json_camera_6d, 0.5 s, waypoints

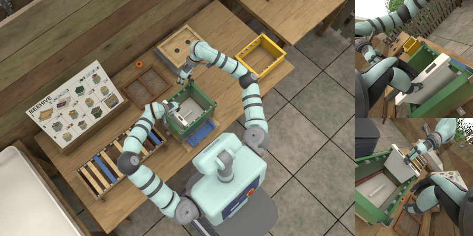R 41 -193 1623, -1 34 94, -73 64 -23, 34, tips 13 16 104, 18 62 105, 3 63 105. L -13 -31 1593, 9 31 95, -73 66 -15, 17, tips 13 -23 104, 18 -52 105, 4 -53 105. Base. Camera 1740, -1 -34 -94
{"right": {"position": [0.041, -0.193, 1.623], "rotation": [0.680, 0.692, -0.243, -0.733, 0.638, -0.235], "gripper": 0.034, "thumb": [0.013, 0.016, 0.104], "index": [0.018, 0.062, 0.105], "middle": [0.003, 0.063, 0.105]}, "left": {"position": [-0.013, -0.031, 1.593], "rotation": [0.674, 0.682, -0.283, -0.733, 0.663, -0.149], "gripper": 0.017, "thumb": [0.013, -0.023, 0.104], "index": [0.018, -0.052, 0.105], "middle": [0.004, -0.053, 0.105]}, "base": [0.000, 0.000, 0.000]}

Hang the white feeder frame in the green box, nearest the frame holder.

{"right": {"position": [0.041, -0.193, 1.623], "rotation": [0.680, 0.693, -0.241, -0.733, 0.638, -0.235], "gripper": 0.035, "thumb": [0.013, 0.016, 0.104], "index": [0.018, 0.062, 0.105], "middle": [0.003, 0.063, 0.105]}, "left": {"position": [-0.012, -0.014, 1.636], "rotation": [0.674, 0.680, -0.288, -0.733, 0.664, -0.147], "gripper": 0.002, "thumb": [0.015, -0.039, 0.100], "index": [0.017, -0.042, 0.102], "middle": [0.004, -0.048, 0.103]}, "base": [0.000, 0.000, 0.000]}
